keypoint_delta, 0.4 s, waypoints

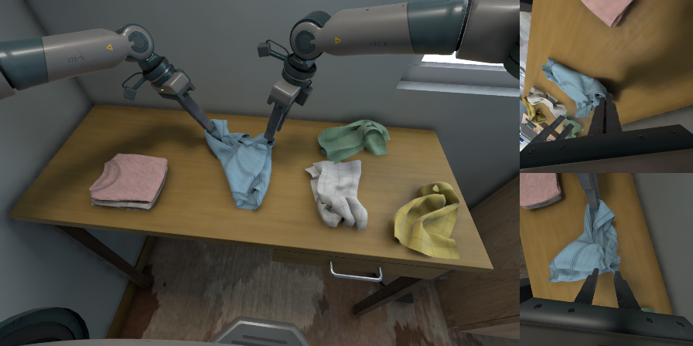R 37 478 503, -25 97 3, 49 10 86, 37. L -148 497 543, 49 87 -5, -64 41 65, 3. Base. Head 7 53. Camera 1414, 0 80 60, 100 0 0

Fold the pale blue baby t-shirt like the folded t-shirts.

R537459490499499498478494508 L500500500503497496497501502 B500500500 E500500
